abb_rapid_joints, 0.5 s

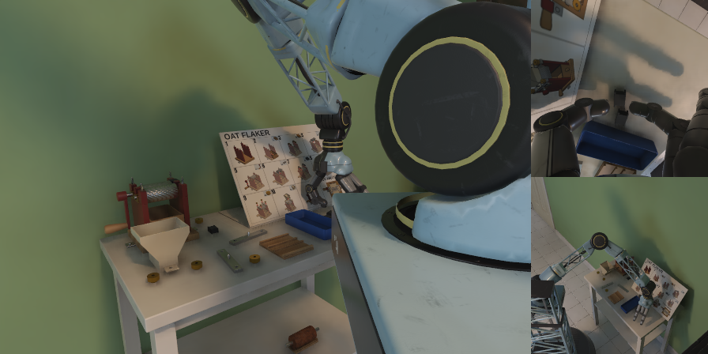R joints 56 60 -46 92 53 52 87, 113 -725 829, 1 0 -100, -87 50 -1, 29, tips 0 -27 158, 30 125 156, 0 25 160, -30 123 158. Torso joints 507. Base. Camera 216 295 1155, 9 -97 -22, -100 -9 -4
MoveAbsJ [56.1,59.8,-45.8,92.4,53.0,51.8,87.0], vmax, fine, tool0;
g_MoveTo 29.4;
Set_thumb [0.0,-27.3,157.6];
Set_index [30.3,125.2,156.3];
Set_middle [0.0,25.4,160.2];
Set_ring [-30.3,123.4,158.3];
Set_torso [506.7];
Set_base [0.0,0.0,0.0];

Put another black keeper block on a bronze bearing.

MoveAbsJ [56.6,61.2,-44.8,92.1,54.0,50.5,86.9], vmax, fine, tool0;
g_MoveTo 29.9;
Set_thumb [0.0,-28.1,157.7];
Set_index [30.3,125.6,156.8];
Set_middle [0.0,25.5,160.1];
Set_ring [-30.3,125.4,156.5];
